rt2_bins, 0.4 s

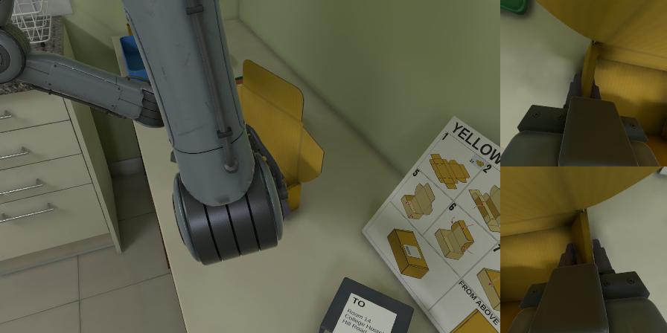R 330 -108 827, 45 -3 -89, -1 -100 3, 36. L 336 114 822, 44 -2 -90, -3 -100 1, 13. Base. Camera -103 -579 1461, 47 62 -63, 79 -61 -1

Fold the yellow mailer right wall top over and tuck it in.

0 128 128 128 127 128 128 230 128 128 128 128 128 128 237 128 128 128
